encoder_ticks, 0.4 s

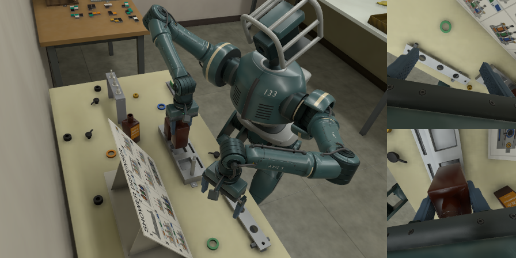R joints -44 141 53 126 -63 68 5, 344 -153 145, 0 -1 -100, 91 -41 0, 51. L joints 109 33 -96 80 105 -97 47, 522 179 209, 0 0 -100, 0 -100 0, 110. Torso joints 292. Base. Camera 1007 422 995, -57 -44 -69, -67 73 9
1542,3657,2654,3483,1326,2826,2101,51,3292,2428,954,2962,3244,941,2583,110,292,0,0,2048

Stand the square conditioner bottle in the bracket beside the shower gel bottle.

1498,3651,2656,3493,1274,2812,2127,45,3291,2429,954,2962,3244,942,2583,110,293,0,0,2048
